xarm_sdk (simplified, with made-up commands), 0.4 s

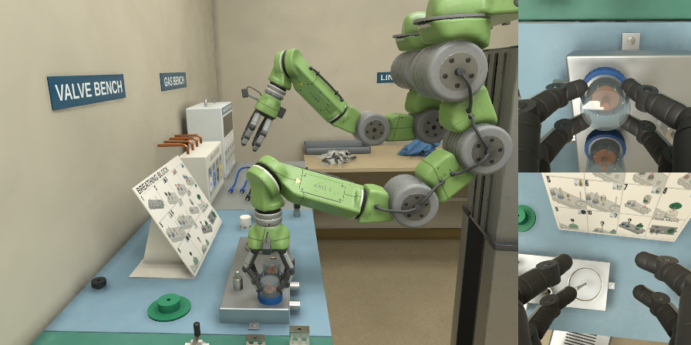R 555 -73 1201, 47 13 -88, 26 -97 0, 58, tips 18 -37 146, 18 37 146, -18 37 147, -18 -37 147. L 438 258 932, 1 0 -100, 99 11 1, 30, tips 21 23 145, 18 -24 146, -18 -21 145, -18 23 146. Base. Camera 269 1069 1407, 22 -94 -25, -98 -21 -3
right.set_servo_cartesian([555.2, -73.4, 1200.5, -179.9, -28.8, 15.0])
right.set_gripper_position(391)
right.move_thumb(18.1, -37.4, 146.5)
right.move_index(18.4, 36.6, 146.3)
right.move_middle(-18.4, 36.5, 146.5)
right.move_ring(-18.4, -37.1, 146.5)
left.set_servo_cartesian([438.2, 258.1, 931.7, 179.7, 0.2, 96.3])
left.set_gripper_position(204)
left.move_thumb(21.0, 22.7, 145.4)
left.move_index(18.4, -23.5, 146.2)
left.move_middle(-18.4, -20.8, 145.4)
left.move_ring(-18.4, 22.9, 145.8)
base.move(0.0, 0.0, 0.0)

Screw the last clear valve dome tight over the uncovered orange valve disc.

right.set_servo_cartesian([555.0, -72.5, 1200.6, -180.0, -28.8, 15.1])
right.set_gripper_position(393)
right.move_thumb(18.0, -37.4, 146.5)
right.move_index(18.4, 36.9, 146.3)
right.move_middle(-18.4, 36.8, 146.6)
right.move_ring(-18.4, -36.8, 146.5)
left.set_servo_cartesian([438.4, 260.1, 933.2, 179.7, 0.1, 95.3])
left.set_gripper_position(254)
left.move_thumb(20.0, 27.8, 145.5)
left.move_index(18.4, -28.1, 146.3)
left.move_middle(-18.4, -26.3, 145.7)
left.move_ring(-18.4, 27.8, 145.9)
